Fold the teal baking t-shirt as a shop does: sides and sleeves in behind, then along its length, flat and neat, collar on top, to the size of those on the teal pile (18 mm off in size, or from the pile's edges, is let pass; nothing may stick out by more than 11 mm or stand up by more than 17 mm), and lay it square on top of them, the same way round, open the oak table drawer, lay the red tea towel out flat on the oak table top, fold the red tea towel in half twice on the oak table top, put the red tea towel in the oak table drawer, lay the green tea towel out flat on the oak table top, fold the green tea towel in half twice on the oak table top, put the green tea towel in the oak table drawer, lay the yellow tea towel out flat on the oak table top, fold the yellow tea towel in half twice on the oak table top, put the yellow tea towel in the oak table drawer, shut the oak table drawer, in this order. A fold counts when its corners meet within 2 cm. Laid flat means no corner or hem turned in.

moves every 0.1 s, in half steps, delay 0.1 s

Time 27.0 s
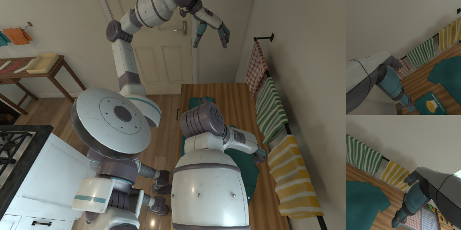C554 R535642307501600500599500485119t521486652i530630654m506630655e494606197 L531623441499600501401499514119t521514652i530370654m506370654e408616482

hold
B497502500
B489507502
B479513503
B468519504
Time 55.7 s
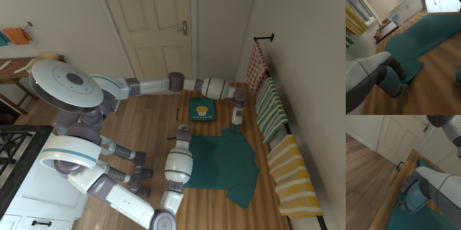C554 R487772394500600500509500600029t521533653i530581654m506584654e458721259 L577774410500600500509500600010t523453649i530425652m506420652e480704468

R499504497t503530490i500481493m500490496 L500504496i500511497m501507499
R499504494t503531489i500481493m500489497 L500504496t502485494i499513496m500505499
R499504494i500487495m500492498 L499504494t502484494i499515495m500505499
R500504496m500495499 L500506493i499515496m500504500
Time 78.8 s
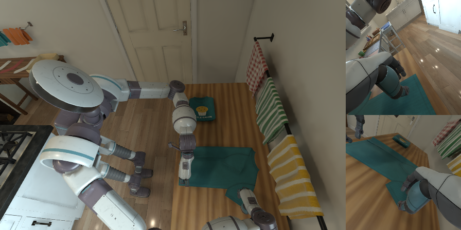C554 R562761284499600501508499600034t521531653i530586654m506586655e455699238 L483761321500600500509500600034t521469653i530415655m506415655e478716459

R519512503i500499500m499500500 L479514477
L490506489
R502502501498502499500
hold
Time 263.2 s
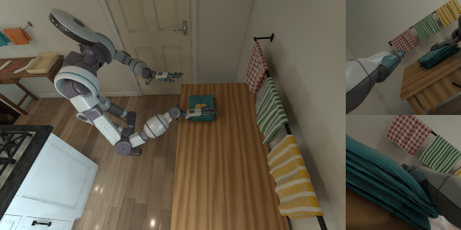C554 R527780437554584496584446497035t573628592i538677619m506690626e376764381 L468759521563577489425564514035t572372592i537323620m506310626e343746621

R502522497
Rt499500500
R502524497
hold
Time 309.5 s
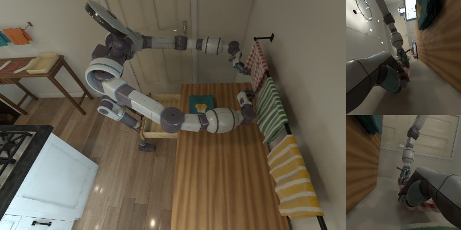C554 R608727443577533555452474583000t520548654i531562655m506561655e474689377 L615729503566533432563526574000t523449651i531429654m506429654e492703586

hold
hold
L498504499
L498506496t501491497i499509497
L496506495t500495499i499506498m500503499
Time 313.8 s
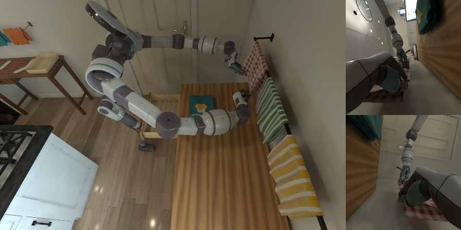C554 R601727443577533555452474584000t520548654i531562655m506561655e469688369 L607729504566533432563526574005t522455653i530430655m506431655e486705597

Lt500496500i500505500m500506500
Lt500496500i500506500m500505500
Lt500494500i500507499m500504499
Lt500493499
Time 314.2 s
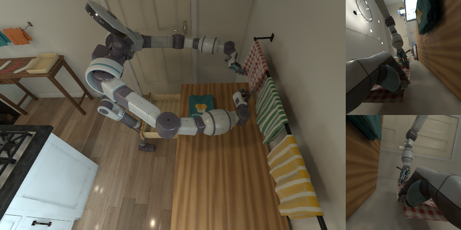C554 R601727443577533555452474584000t520548654i531562655m506561655e469688369 L606729504566533432563526574000t521453654i530434656m505437656e486705597

Lt500491497i499507497m501504498
Lt501484495i499512496m501506497
Lt502477492i499517494m501508496
Lt502477492
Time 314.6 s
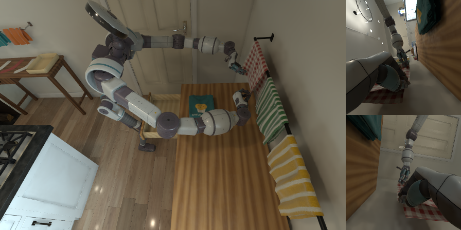C554 R601727443577533555452474584000t520548654i531562655m506561655e469688369 L606729504566533432563526574000t521453654i530435656m506438655e486705597

hold
hold
hold
R491496499500500504500 L491496503500500504500
R479492499501500513500 L478490505500500512500
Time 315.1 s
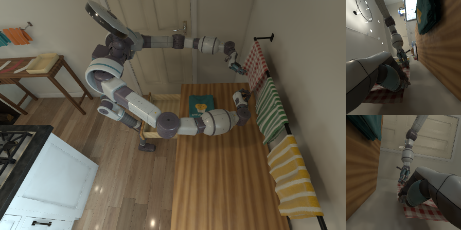C554 R601727443576534555452473583000t520548654i531562655m506561655e468688368 L606729504565534432562527574000t521452654i532437655m506438655e486705598

R467484500501500520500 L465482506501500520500
R460478500503500525500 L456476505503502525500
R455472500503500528500 L452470507503502528500
R455472500502498530500 L452470507502502530500
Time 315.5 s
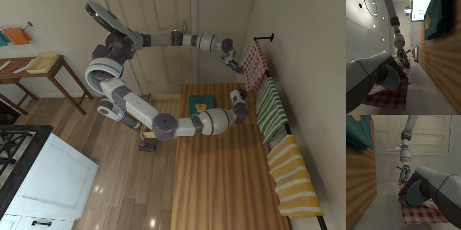C554 R594723443571544555457465583000t520548654i531561655m506561655e465684363 L598726505559545433558535574000t521452654i532437655m506438655e484702604

R457466501503498528500 L452466507500502529500
R456464502503498528500 L452464507502502527500
R452460500503498525500 L451458509500502526500
R451452502504498524500e479452474 L450450508498502525500
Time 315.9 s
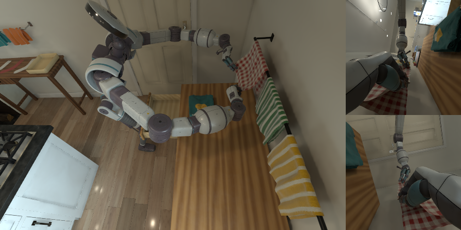C554 R582716444558558557466454582000t520548654i531561655m506561655e460674356 L586717507547558434549546574000t521452654i532437655m506438655e480694615

R450444501505498525500 L448446507498502525500
R451436502505498525500 L450438508498502525500
R451434502505498525500 L450434508498504525500
R450430504505496525500 L449428505498504525500
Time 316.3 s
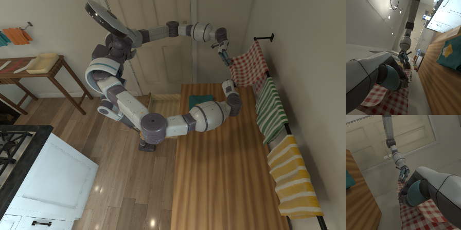C554 R572705445548564559473447580000t520548654i531561655m506561655e456666351 L576707508537564433541554574000t521452654i532437655m506438656e477688621

R450426501505496525500 L449426505498504525500
R451424502504498524500 L450424504498504525500
R451424502504498524500 L452424505498502525500
R453424503506498523500e477454488 L453426506499502523500e490456520
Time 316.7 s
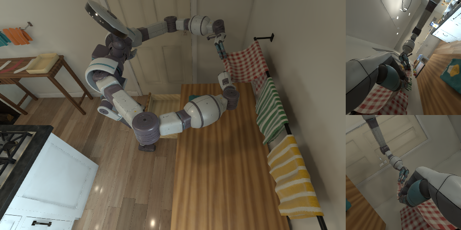C554 R559687446534570563483439578000t520548654i531561655m506561655e449654346 L563689509522570432530562573000t521452654i532437655m506438655e473678627

R456428502506498520500 L455428507499502521500
R457430503505500518500 L456430505498502518500
R458432502506500513500 L455430507496500514500
R457430501506500509500 L455430507495498511500
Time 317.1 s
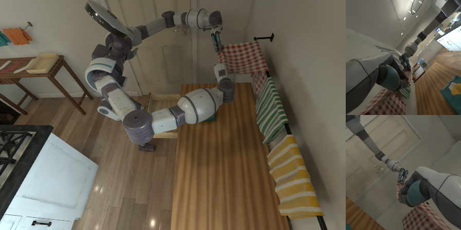C554 R550674447525572565491435575000t520548654i531561655m506561655e444648344 L554676510513571431523565572000t521452654i532437655m506438655e471672631

R456430502506502509500 L456430505495498508500
R457430503505502508500 L456430505496500507500
R457430503506502506500 L456430505495500508500
R458428502507502507500e466476486 L458432506496498509500
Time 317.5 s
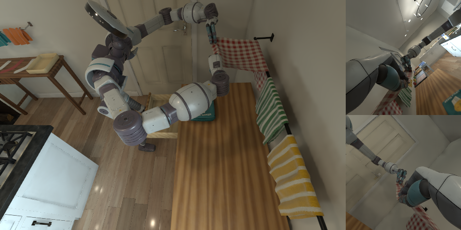C554 R541659448522570568496432573000t520548654i531561654m506561655e437643340 L545661511509570429518569570000t521452654i532437655m506438656e466667636

R461430501506502509500e465472487 L459430505496498509500
R461428501505502508500 L459428505495498508500
R460430503505502508500 L459430505495498508500
R461426501506502506500 L461426506496498507500e478468516
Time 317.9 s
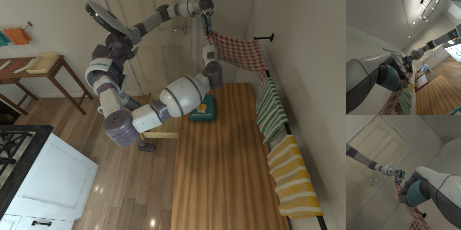C554 R531641449519569570502428569000t520548654i531561654m506561655e428637337 L535643512505568427511572568000t521452654i532437655m506438656e461660640

R463428502507502507500 L462426507496498507500
R464426501506502509500 L461426506495498508500
R464428501505502508500 L463428505496498509500
R466426502506502506500 L465428506496498509500
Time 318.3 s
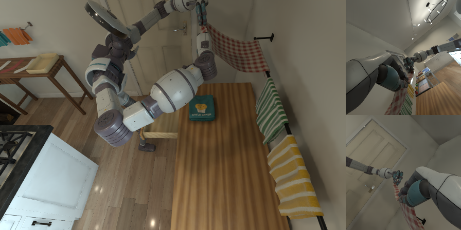C554 R522625449516566573507426566000t520548654i531561654m506561655e423633335 L526627513503566425505575566000t521452654i532437655m506438656e457654643

R470432502506502506500 L469434504496500507500
R476442501505502508500e481476500 L473442504497500505500
R483458501e487480501 L482456503497498505500
R487470501503500502500e494498498 L487470501
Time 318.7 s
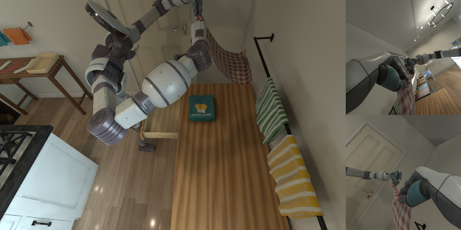C554 R516613450514565575511424564000t520548654i531561654m506561655e419628335 L521615514500565424501576565000t521452654i532437655m506438656e455650643

R493484500e499508497 L494484501499500502500
hold
hold
hold
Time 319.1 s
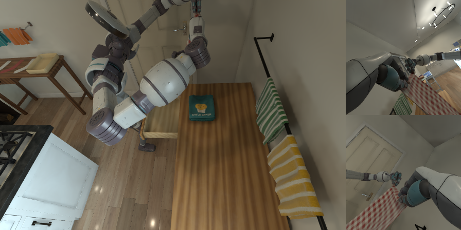C554 R516611450513564576511423563000t520548654i531561654m506561655e419629335 L520613514500564423501577564000t521452654i532437655m506438656e455649643

L499500502
hold
hold
R501500498
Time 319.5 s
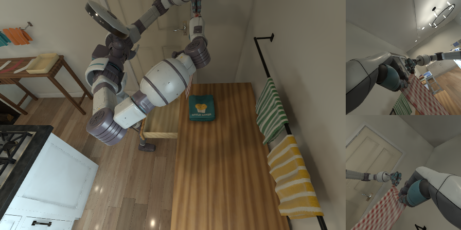C554 R515610450514564576511423563000t520548654i531561654m506561655e419629334 L520613514500564423501577564000t521452654i532437655m506438656e455649643

hold
hold
hold
hold
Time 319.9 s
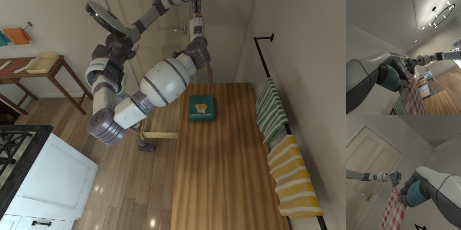C554 R516611450513564576511423563000t520548654i531561654m506561655e419629335 L520613514500564423501577564000t521452654i532437655m506438656e455649643

hold
hold
hold
hold
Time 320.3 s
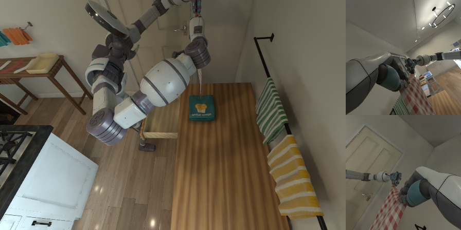C554 R516611450513564576511423563000t520548654i531561654m506561655e419629335 L520613514500564423501577564000t521452654i532437655m506438656e455649643

hold
hold
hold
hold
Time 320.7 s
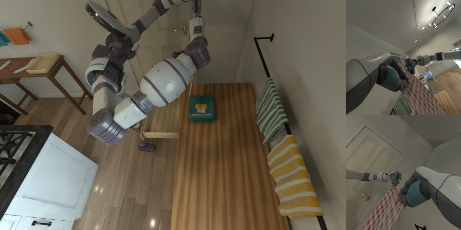C554 R516611450513564576511423563000t520548654i531561654m506561655e419629335 L520613514500564423501577564000t521452654i532437655m506438656e455649643

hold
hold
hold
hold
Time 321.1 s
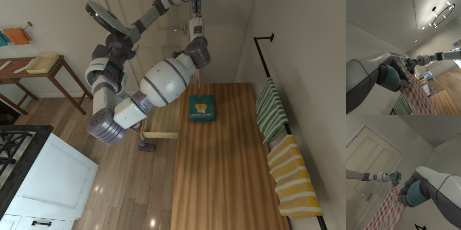C554 R516611450513564576511423563000t520548654i531561654m506561655e419629335 L520613514500564423501577564000t521452654i532437655m506438656e455649643

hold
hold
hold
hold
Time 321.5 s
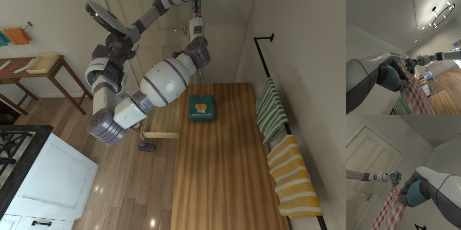C554 R516611450513564576511423563000t520548654i531561654m506561655e419629335 L520613514500564423501577564000t521452654i532437655m506438656e455649643

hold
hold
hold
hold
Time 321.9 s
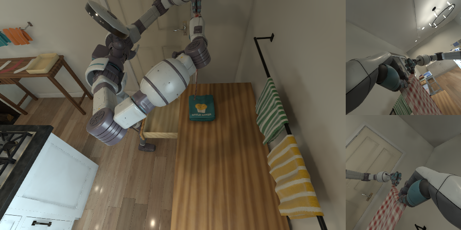C554 R516611450513564576511423563000t520548654i531561654m506561655e419629335 L520613514500564423501577564000t521452654i532437655m506438656e455649643

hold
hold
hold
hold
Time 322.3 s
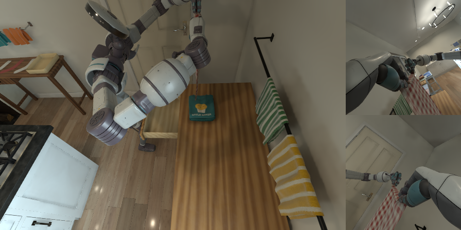C554 R516611450513564576511423563000t520548654i531561654m506561655e419629335 L520613514500564423501577564000t521452654i532437655m506438656e455649643

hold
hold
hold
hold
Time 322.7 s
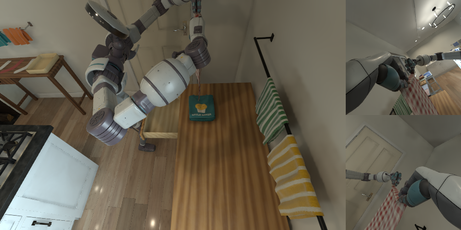C554 R516611450513564576511423563000t520548654i531561654m506561655e419629335 L520613514500564423501577564000t521452654i532437655m506438656e455649643

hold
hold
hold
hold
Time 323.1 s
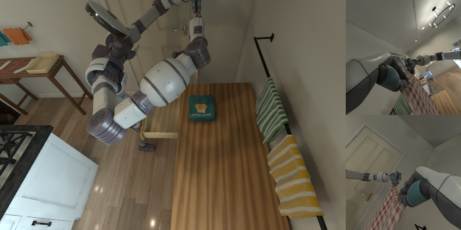C554 R516611450513564576511423563000t520548654i531561654m506561655e419629335 L520613514500564423501577564000t521452654i532437655m506438656e455649643

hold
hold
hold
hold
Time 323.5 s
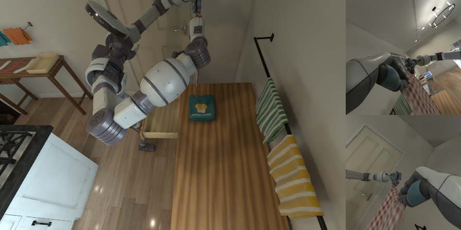C554 R516611450513564576511423563000t520548654i531561654m506561655e419629335 L520613514500564423501577564000t521452654i532437655m506438656e455649643

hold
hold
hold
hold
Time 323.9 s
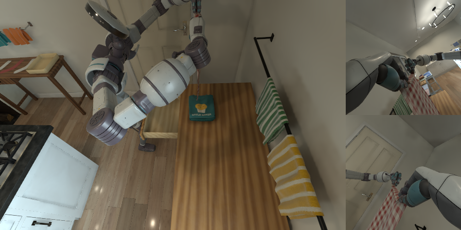C554 R516611450513564576511423563000t520548654i531561654m506561655e419629335 L520613514500564423501577564000t521452654i532437655m506438656e455649643

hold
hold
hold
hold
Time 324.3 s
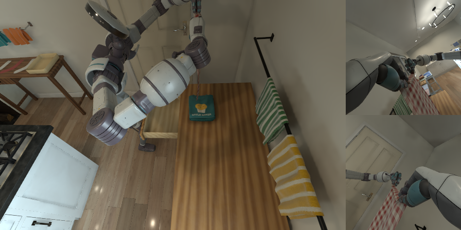C554 R516611450513564576511423563000t520548654i531561654m506561655e419629335 L520613514500564423501577564000t521452654i532437655m506438656e455649643

B500498500
B500495500
B500492500
B500489500
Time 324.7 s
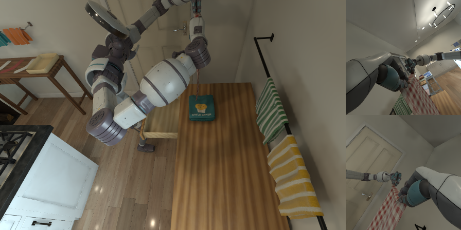C554 R516611448513564576511423563000t520548654i531561654m506561655e419629333 L520613512500564423501577564000t521452654i532437655m506438656e455649642

B500486500
B500484500
B500481500
B500479500
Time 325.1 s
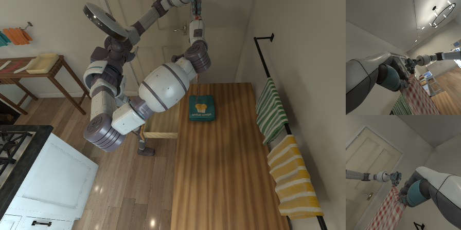C554 R515611441514564576511423563000t520548654i531561654m506561655e419629326 L519613505500564423501577564000t521452654i532437655m506438656e454649635

B500476501
B499474501
B499472500
B500470500
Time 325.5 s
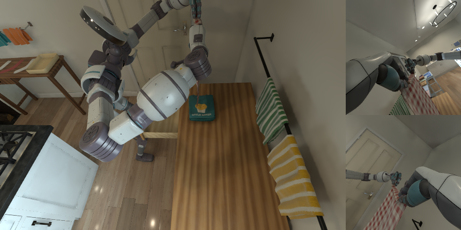C554 R514611432513564576511423563000t520548654i531561654m506561655e418629318 L518613496500564423501577564000t521452654i532437655m506438656e453649627

B500468500
B500466500
B500465500
B500463500
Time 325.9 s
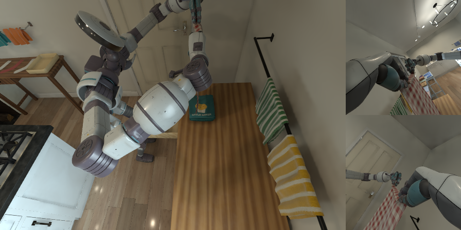C554 R513611416513564576511423563000t520548654i531561654m506561655e416629301 L517613480500564423501577564000t521452654i532437655m506438656e452649609

B500462500
B499462501
B499461501
B500460500
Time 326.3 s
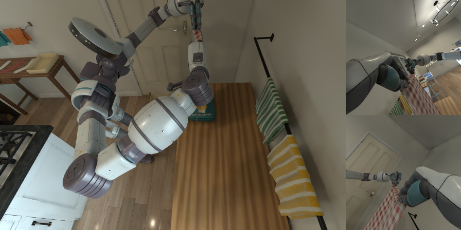C554 R511611402513564576511423563000t520548654i531561654m506561655e415629288 L515613466500564423500577564000t521452654i532437655m506438656e450649597

B500460500
B500460500
B500460500
B500461500
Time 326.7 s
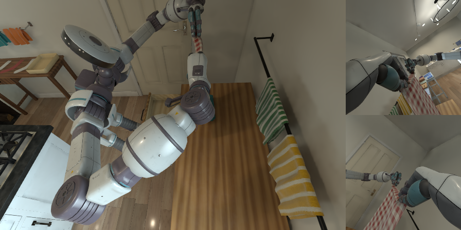C554 R509611382513564576511423563000t520548654i531561654m506561655e413629267 L513613446500564423501577564000t521452654i532437655m506438656e448649576

B499461501
B499462501
B500463500
B500464500
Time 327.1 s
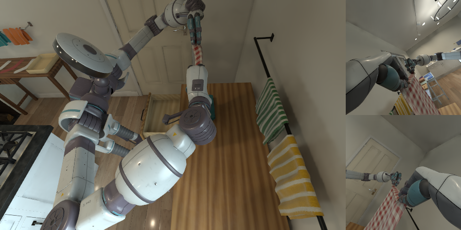C554 R508611368513564576510423563000t520548654i531561654m506561655e412629254 L511613432500564423500577564000t521452654i532437655m506438656e447649563

B500465500
B500467500
B500469500
B500471500
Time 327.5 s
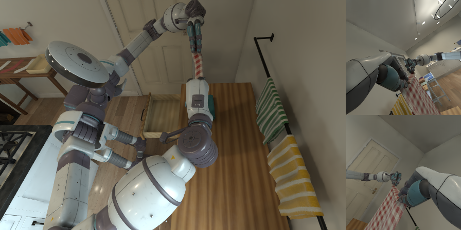C554 R507611353513564576511423563000t520548654i531561654m506561655e411629239 L510613417500564423500577564000t521452654i532437655m506438656e445649548

B500473501
B499475501
B499478500
B500480500
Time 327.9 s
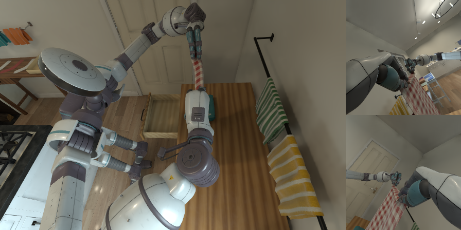C554 R506611342513564576510423563000t520548654i531561654m506561655e410629227 L509613406500564423500577564000t521452654i532437655m506438656e444649536

B500482500
B500485500
B500488500
B500491500
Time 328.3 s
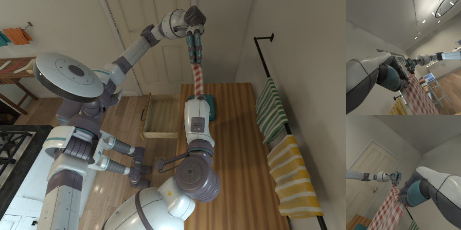C554 R505611334513564576510423563000t520548654i531561654m506561655e409629220 L509613398500564423500577564000t521452654i532437655m506438656e443649529

B500494500
B500496500
hold
hold
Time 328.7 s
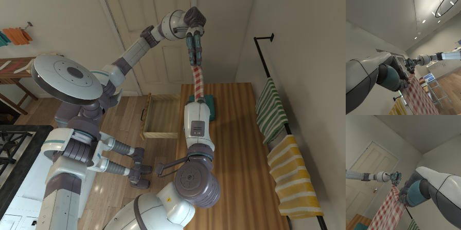C554 R505611332513564576510423563000t520548654i531561654m506561655e409629216 L508613396500564423500577564000t521452654i532437655m506438656e443649525

hold
hold
R500500500 L500500500
hold
hold
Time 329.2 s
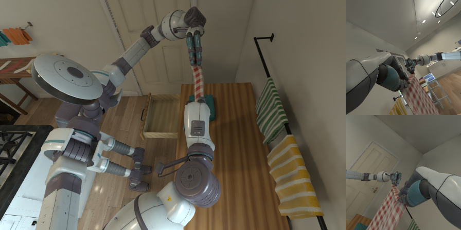C554 R505611333513564576510423563000t520548654i531561654m506561655e409629217 L508613396500564423500577564000t521452654i532437655m506438656e443649526

hold
hold
hold
hold
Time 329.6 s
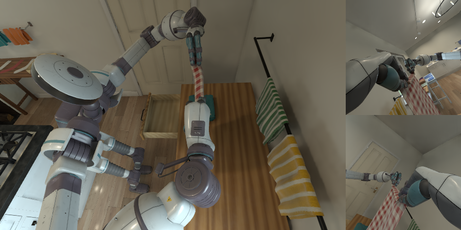C554 R505611332513564576510423563000t520548654i531561654m506561655e409629217 L508613396500564423500577564000t521452654i532437655m506438656e443649525

hold
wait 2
R504500500499504502500 L507502500500498500500
R509502501497506501500 L514504500502496501500
R517506499497508501500 L521506497502494501500
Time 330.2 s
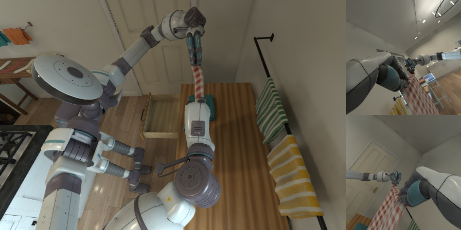C554 R505611333514564575512423563000t520548654i531561654m506561655e409629217 L509613396501564423500577564000t521452654i532437655m506438656e443649525

R527512498497508501500 L528508497503494499500
R537516498497506501500 L537514498503494499500
R545518496497506501500 L545516496502494501500
R554520494497506501500 L555522495502492501500
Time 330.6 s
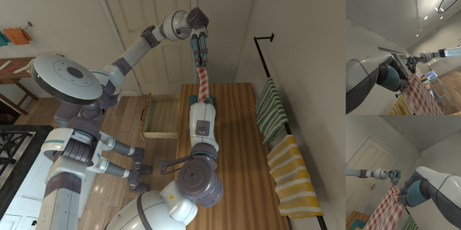C554 R510613332517566573515425564000t520548654i531561655m506561655e411628218 L515615395503566425497576565000t521452654i532437655m506438656e445649524

R561524494498506499500 L561524494503492499500
R568526494500506500500 L567524496503494499500
R574528493499508502500e536494521 L575526494503494499500
R584532492497508501500 L585530493501492498500
